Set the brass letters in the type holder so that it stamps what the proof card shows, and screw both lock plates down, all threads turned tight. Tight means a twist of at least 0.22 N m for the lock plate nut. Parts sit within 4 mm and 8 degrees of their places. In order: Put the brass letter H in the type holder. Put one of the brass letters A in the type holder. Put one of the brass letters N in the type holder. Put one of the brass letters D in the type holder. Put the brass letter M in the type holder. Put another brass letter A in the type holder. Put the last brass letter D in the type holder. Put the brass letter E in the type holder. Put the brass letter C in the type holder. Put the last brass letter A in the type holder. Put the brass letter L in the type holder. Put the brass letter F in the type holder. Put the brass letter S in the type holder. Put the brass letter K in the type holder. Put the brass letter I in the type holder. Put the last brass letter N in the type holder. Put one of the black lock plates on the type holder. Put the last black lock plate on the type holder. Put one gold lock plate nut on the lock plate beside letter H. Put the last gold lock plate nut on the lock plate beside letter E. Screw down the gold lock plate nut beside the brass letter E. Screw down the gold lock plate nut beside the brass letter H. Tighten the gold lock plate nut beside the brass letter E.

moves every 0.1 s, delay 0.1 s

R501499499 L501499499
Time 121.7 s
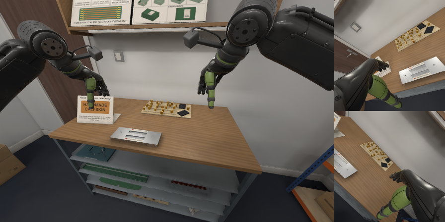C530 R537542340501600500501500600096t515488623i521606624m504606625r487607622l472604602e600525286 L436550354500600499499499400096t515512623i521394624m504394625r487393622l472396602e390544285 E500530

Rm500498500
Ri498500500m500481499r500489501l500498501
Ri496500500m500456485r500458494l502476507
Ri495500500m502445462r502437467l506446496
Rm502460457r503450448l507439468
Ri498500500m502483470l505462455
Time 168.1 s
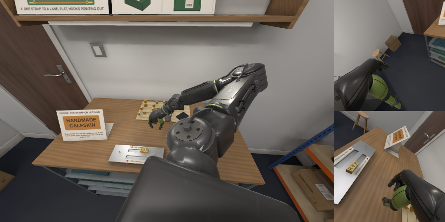C542 R487635358498600496404499527020t515522625i515572626m506544574r490540566l479539559e572547337 L393557176501600500593499464096t515512623i521394624m504394625r487393622l472396602e440552109 E430542

R509500517501526499500
R510500519502530499500
R511500522503533498500
R511500523502534498500
R510500523502534498500e496526502
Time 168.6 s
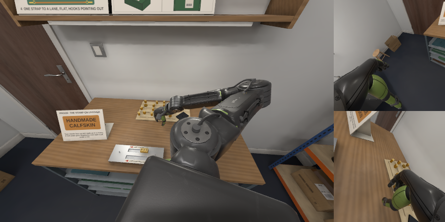C542 R493635369499600500432499573020t515522625i515571626m506544574r490540566l479539559e578558331 L393556176501600500593499464096t515512623i521394624m504394625r487393622l472396602e440552109 E430542

R510500523502534497500e492520508
R510500523501534497500e486514514
R511501523500534496500
R511501523500534496500
R511501523500534496500
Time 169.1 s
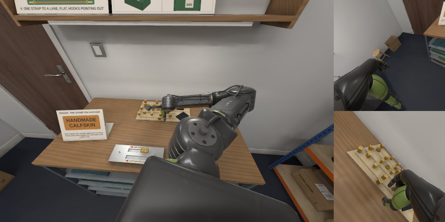C542 R499635381504600501490499599020t515522625i515571626m506544574r490540566l479539559e573567336 L393556176501600500593499464096t515512623i521394624m504394625r487393622l472396602e440552109 E430542

R511500523499534497500e472499523
R511500523499534497500e473499521
R510500523499534497500e470493522
R511500523498534497500e468486522
R511500523498534497500e467485520
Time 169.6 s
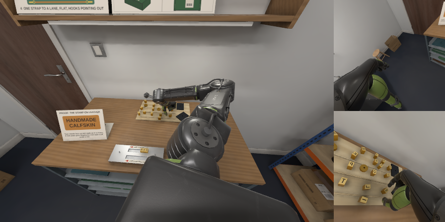C542 R506636394508600496552500585020t515522625i515571626m506544574r490540566l479539559e559566347 L393556176501600500593499464096t515512623i521394624m504394625r487393622l472396602e440552109 E430542

R511500522498534497500e466487519
R511500522497534498500
R510500521497532498500
R510499520498529499500
R508499515499521499500
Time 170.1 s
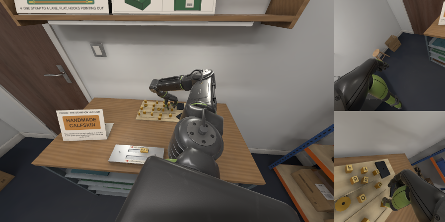C542 R512636406506599486593500538020t515522625i515571626m506544574r490540566l479539559e541560356 L393556176501600500593499464096t515512623i521394624m504394625r487393622l472396602e440552109 E430542

R506499509499513499500
R503499504500507500500
R501499501
hold
hold
hold
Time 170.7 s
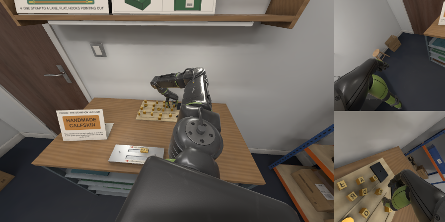C542 R514636409504599484598499520020t515522625i515571626m506544574r490540566l479539559e534559359 L393556176501600500593499464096t515512623i521394624m504394625r487393622l472396602e440552109 E430542

hold
hold
R500498499
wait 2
R499507502t500504500i500495500
R499515505t500505500i500494500
R499516504499500500500t500505500i500493500
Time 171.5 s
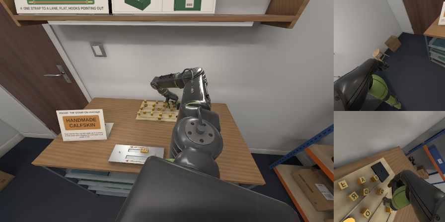C542 R514639410504599484598499520017t515524625i515569626m506544574r490540566l479539559e532559359 L393556176501600500593499464096t515512623i521394624m504394625r487393622l472396602e440552109 E430542

R499513502t500505500i500493500
R499508500t500505500i501493500
Rt500504500i501493500
R500499499t500505500
Rt500503499i500495498
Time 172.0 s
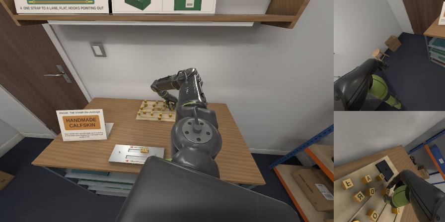C542 R514644411504598483598500520007t515530625i516561627m506544574r490540566l479539559e527560360 L393556176501600500593499464096t515512623i521394624m504394625r487393622l472396602e440552109 E430542

Rt500508497i501491496m500500498r500500498l500501498
R500498500t501512496i502487495m500500497r500500497l501500497
R500492499i502489496m500500497l501500497
R500484498m500500497r500500497l501501498
R498476494500497500500m500500497r500500497l501500498
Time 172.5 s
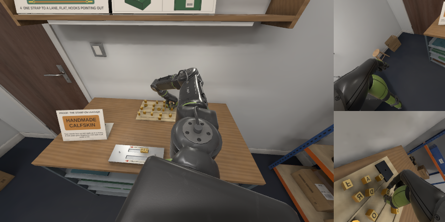C542 R514642411504598483598500520006t515531624i516559625m506544571r490540563l479539556e528560360 L393556176501600500593499464096t515512623i521394624m504394625r487393622l472396602e440552109 E430542

R494471487500492500500m500500497l500500498
R485477471500482501500m500500497r500500497l500500498
R476486457499473502500
R471493450499469502500m500500497r500501497l500501498
R470497447499467501500
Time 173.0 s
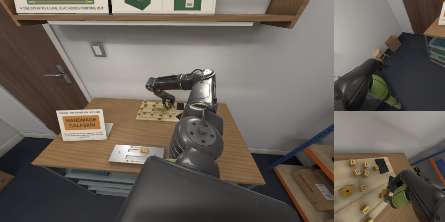C542 R505631397507599485587502550006t515531624i516559625m506544567r490540559l479540553e542559356 L393556176501600500593499464096t515512623i521394624m504394625r487393622l472396602e440552109 E430542

R469499445498467501500m500500497l500501498
R468500444497468502500
R468500443497470501500m500501498r500501499l500501499
R468499443497473501500
R468500444497477501500
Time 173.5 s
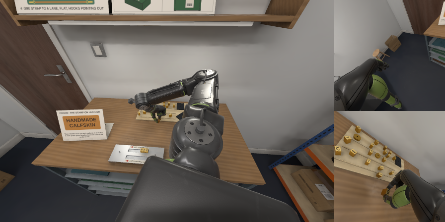C542 R488631368513598488543505590006t515531624i516559625m506545563r490541557l478542551e544559356 L393556176501600500593499464096t515512623i521394624m504394625r487393622l472396602e440552109 E430542

R468500444497480501500r500502499
R468500444496484500500e449495511
R468500445496488500500e440493508 Le498502500
R470501448497492500500e436495503
R474504453498495500500e439500498
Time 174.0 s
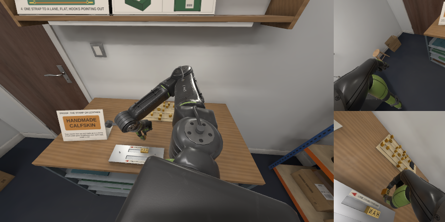C542 R471632337516598488513510599007t515531624i516559625m506545563r490543556l478542551e521557361 L393557176501600500593499464096t515512623i521394624m504394625r487393622l472396602e440552109 E430542

R483510469498497500500e458503495
R492515484498498500500
R498514495
R500509499
R501504501
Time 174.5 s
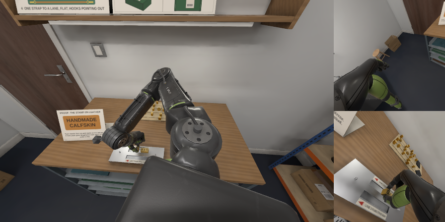C542 R464638326517598486509512599007t515531624i516559625m506545563r490543556l478542551e501559359 L393557176501600500593499464096t515512623i521394624m504394625r487393622l472396602e440552109 E430542

hold
R501499500
Rt502512497i501490497
hold
R502500501
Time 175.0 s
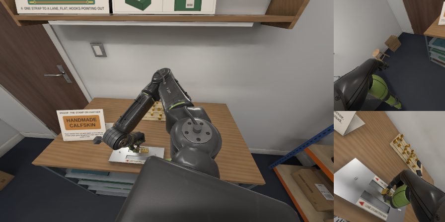C542 R464639326517598486509513599006t515531624i516559625m506545563r490543556l478542551e500560359 L393557176501600500593499464096t515512623i521394624m504394625r487393622l472396602e440552109 E430542

R504502502499501498500
R505503502
R503503501499501499500
R502502500
R501501501
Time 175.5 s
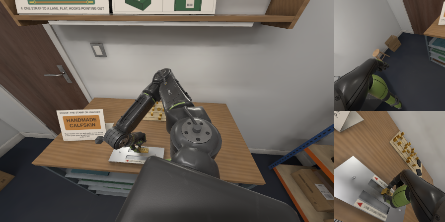C542 R465640326519597484510514598006t516532624i516560626m506545563r490543556l478542551e501560360 L393557176501600500593499464096t515512623i521394624m504394625r487393622l472396602e440552109 E430542

R501500502
R501500502502500500500
R501500501503500500500
R501501499506500499500
R501501497508500499500
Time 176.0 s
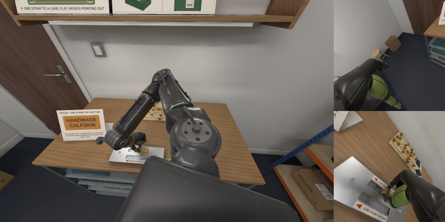C542 R465641327519597488510511599006t516531624i516559626m506545563r490543556l478542551e501561359 L393557176501600500593499464096t515512623i521394624m504394625r487393622l472396602e440552109 E430542

R501502496508500499500
R502502496508500499500
hold
R501500499502500500500
hold
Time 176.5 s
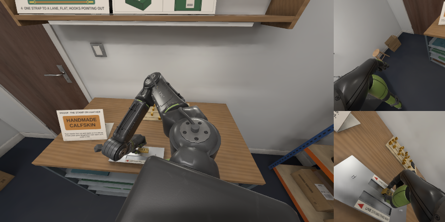C542 R466642326521598500511498599006t516532624i516560626m506545563r490543556l478542551e492564357 L393557176501600500593499464096t515512623i521394624m504394625r487393622l472396602e440552109 E430542

hold
Rt501509497i502490497
R501500500t500503499i500496499
Rt500499500i500501500
R501498500t500497500i499503500
R501492500t500495500i499505500
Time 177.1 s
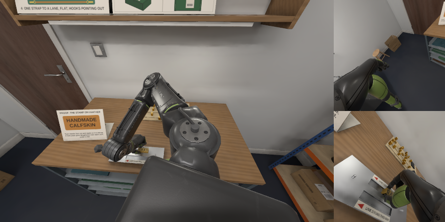C542 R466642326521598500510498599007t516531624i515561626m506545563r490543556l478542551e491564357 L393557176501600500593499464096t515512623i521394624m504394625r487393622l472396602e440552109 E430542

R501487502t500492500i500509499m500500503r500499502l500500502
R503484514500504502500t500496500i500507499m500498506r500498506l500499504e519488507
R506484528500508503500i500504500m500499504r500499504l501497504e533485510
R509488539501512504500m500499506r500499503l501498505
R509493546501514505500i500499500m500500505r500498504l500500503
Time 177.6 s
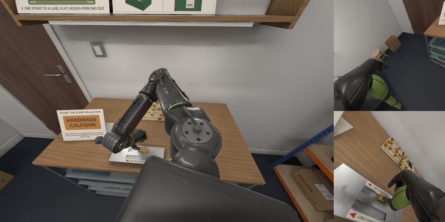C542 R467636332518598499516498599018t515524624i515570625m507544568r490541560l478540555e500559359 L393557176501600500593499464096t515512623i521394624m504394625r487393622l472396602e440552109 E430542

R509497551501515506500m500500505l500500503
R510498553502516506500
R511499555503516506500r500500502
R510500556504516506500l501500501
R510501556504517506500r500501501
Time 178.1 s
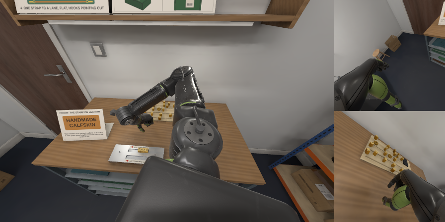C542 R472634360507600498544499590017t516524624i515569625m507544574r490539565l478539559e523558361 L393556176501600500593499464096t515512623i521394624m504394625r487393622l472396602e440552109 E430542

R510501557504517506500l500500501
R510500557504517505500e506498500
R510500556505518505500e500498500
R509501556505518505500e493499502
R509501556506517505500e488499502
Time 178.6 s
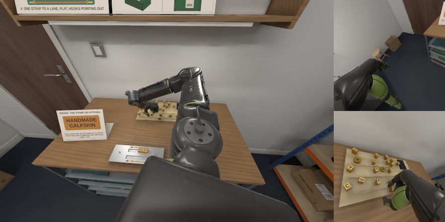C542 R477635391497600504571499570017t516524624i515569625m507544574r490540566l478539560e530558360 L393557176501600500593499464096t515512623i521394624m504394625r487393622l472396602e440552109 E430542

R509500556506517504500
R508500556506517504500
R507501552506516503500
R506500546506514503500
R504500532505510502500
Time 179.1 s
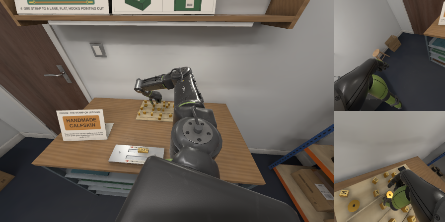C542 R483636422493599515590499544017t516524624i515569625m507544574r490540566l478539560e519559361 L393557176501600500593499464096t515512623i521394624m504394625r487393622l472396602e440552109 E430542

R502499519503507501500
R500499508
hold
hold
hold
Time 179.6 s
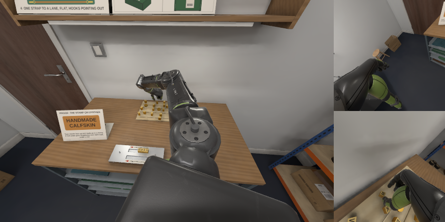C542 R485636433494598520594499534017t516524624i515569625m507544574r490540566l478539560e510562360 L393557176501600500593499464096t515512623i521394624m504394625r487393622l472396602e440552109 E430542

R499506502t500504500i500496500
R498514504
R498516503t499504500i500495500
R499513501500499500500t499504500i500495500
R501507500i500495500
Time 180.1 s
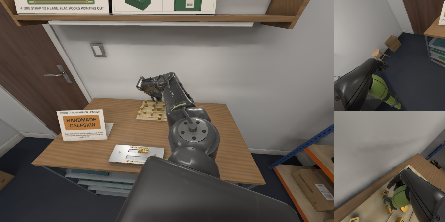C542 R484642434494598520594499534012t515528624i515565625m507544574r490540566l478539560e506565360 L393557176501600500593499464096t515512623i521394624m504394625r487393622l472396602e440552109 E430542

R501502499t500504500i500495500
Rt500504500i500495500
Rt500504500i501495500
Rt500499500i500499500
R501497499t501504499i501495498l500500499
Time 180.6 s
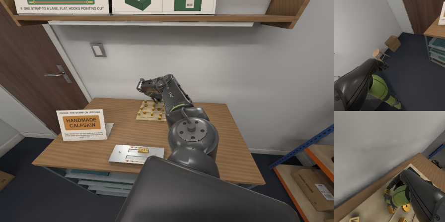C542 R484644434493598520594499535004t515533625i516559626m507544574r490540566l478539560e505567359 L393557176501600500593499464096t515512623i521394624m504394625r487393622l472396602e440552109 E430542

R501492499t501509497i501491496m500500497r500500498l500500497
R500486498t501512496i502489496r500500497l501500497
R497479489500497500500m500500497e516483504
R492475478500494500500m500500497r500500497l501501498e526479504
R488481464500490500500t501510497m500500497r500500497l501501498e532483503
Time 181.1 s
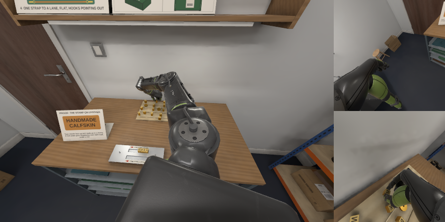C542 R483639432493598520593499536002t515534624i516558625m507544571r491540563l479539557e509563360 L393557176501600500593499464096t515512623i521394624m504394625r487393622l472396602e440552109 E430542

R483489453500487499500m500500497l500500498
R480495446500485499500m500500497r500500497l500500498
R477498442500483500500
R477499441500483500500m500500497r499501497l500501498
R477500442500483499500
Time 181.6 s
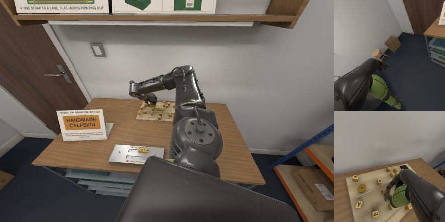C542 R473633407489598518581498558002t515534624i516558625m507544566r491540559l479540554e523558360 L393556176501600500593499464096t515512623i521394624m504394625r487393622l472396602e440552109 E430542

R479501445500484499500m500500497l500501498
R480502449500485500500e490499502
R484507459500488500500m500501499r500501499l500501499e486498502
R488513470499491500500
R494517484499495500500
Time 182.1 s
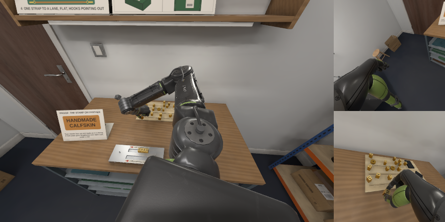C542 R461635380485598516562497579002t515534624i516558625m507545563r490541557l478541551e521558361 L393557176501600500593499464096t515512623i521394624m504394625r487393622l472396602e440552109 E430542

R499519495t502510497r500502499
R501515500
R501509500e498508499
R501503500
hold
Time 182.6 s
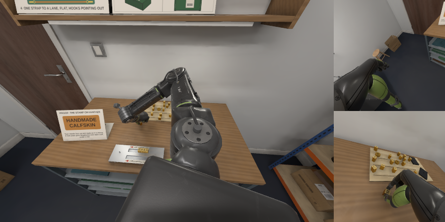C542 R459643376484598515558497581003t515534624i516558625m507545563r490543556l478542551e516561361 L393557176501600500593499464096t515512623i521394624m504394625r487393622l472396602e440552109 E430542

R501498500500500500500
hold
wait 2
R500501499
R501503499
R501504499
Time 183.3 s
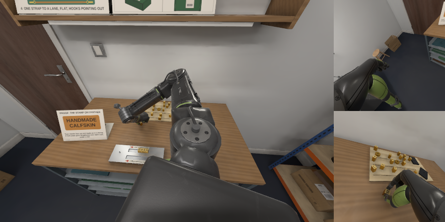C542 R459644376485598514558497581003t515534624i516558625m507545563r490543556l478542551e516561361 L393557176501600500593499464096t515512623i521394624m504394625r487393622l472396602e440552109 E430542

R501503500
R500503500
R500502500
hold
R501500499
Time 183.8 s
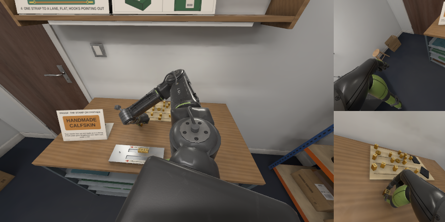C542 R459646376485598514558497581003t515534624i516558625m507545563r490543556l478542551e516562361 L393557176501600500593499464096t515512623i521394624m504394625r487393622l472396602e440552109 E430542

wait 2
Rt501508498i501492498
R500501500t500503499i500497499
R500500500t500499500i500501500
R501498500t500497500i500503500
R501493500t500495500i500504500
R500486500500499500500t500488500i499512500m500500503r500499502l500500502
R500476500499496499500t500491500i499510500m500499506r500498506l501498505
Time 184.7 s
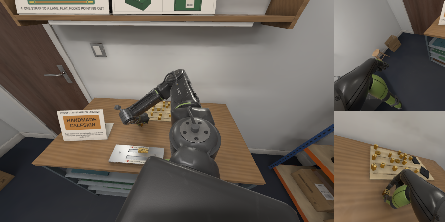C542 R460645376485598514558497581007t515531624i516561625m507545563r490543556l478542551e516562361 L393557176501600500593499464096t515512623i521394624m504394625r487393622l472396602e440552109 E430542

R501471500498491498500m500497506r500498504l501497505
R501478501498481496500m499499507r500497504l501498505
R501490502497472494500m499500505r500498503l500500503
R501497502497468493500m500500502r500499503l500500502
R501500502498468493500m500500502r500500502l500500502
